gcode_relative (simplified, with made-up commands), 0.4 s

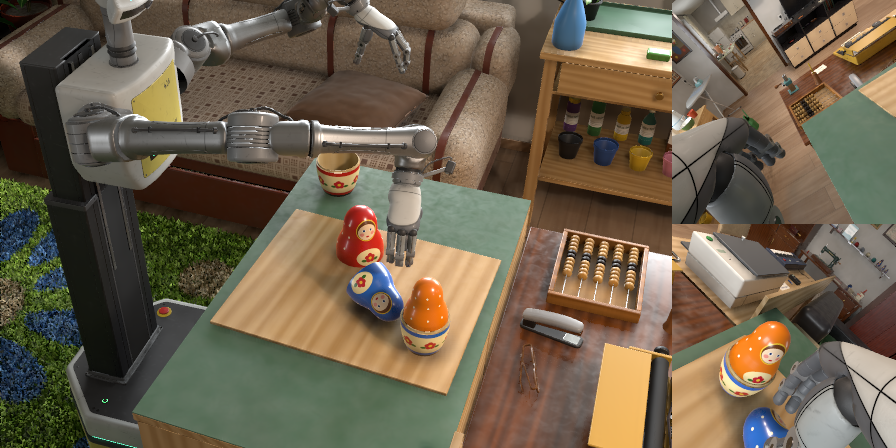R 781 -196 164, -4 1 -100, 12 -99 -1, 33, tips 15 26 134, 25 75 136, 7 76 135, -11 76 131. L 581 342 315, 0 0 -100, -100 0 0, 104, tips 9 10 133, 25 -112 135, 6 -113 135, -11 -113 131. Base. Camera 1040 -1551 1297, -23 76 -61, 96 29 -1

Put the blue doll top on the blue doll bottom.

T1 G91 G1 X-10.9 Y-13.8 Z-13.3 A-0.1 B0.0 C-11.9 S40.7
T1 M100 (thumb) -0.4 -1.6 0.0
T1 M100 (index) 0.3 3.3 0.0
T1 M100 (middle) -0.2 2.0 0.0
T1 M100 (ring) 0.0 3.0 0.2
